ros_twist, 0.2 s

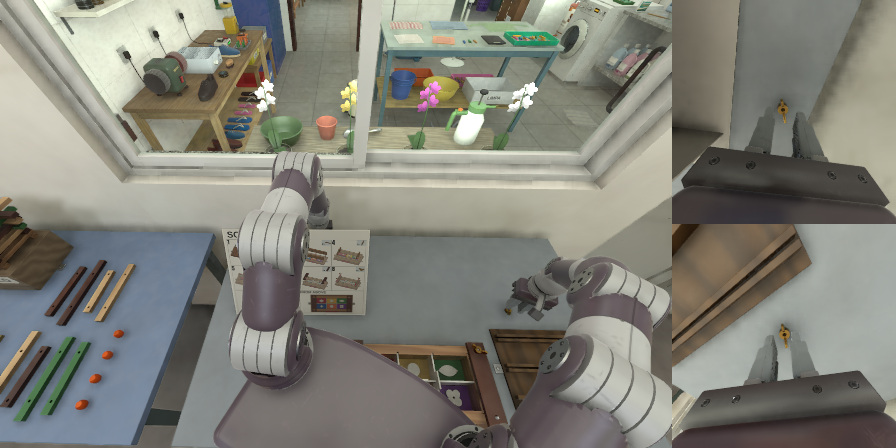R 543 -318 43, 0 0 -100, -6 100 0, 22. L 472 352 43, 11 7 -99, 83 54 13, 28. Base. Camera 11 36 839, 55 30 -78, 47 -88 0

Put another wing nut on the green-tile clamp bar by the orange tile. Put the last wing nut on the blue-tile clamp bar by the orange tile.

right_twist: {linear: {x: 0.005, y: 0.000, z: -0.022}, angular: {x: 0.00, y: 0.00, z: 0.00}}
right_gripper: {position: 0.022}
left_twist: {linear: {x: 0.004, y: 0.000, z: -0.021}, angular: {x: 0.00, y: 0.00, z: 0.00}}
left_gripper: {position: 0.028}
cmd_vel: {linear: {x: 0.000, y: 0.000}, angular: {z: 0.00}}
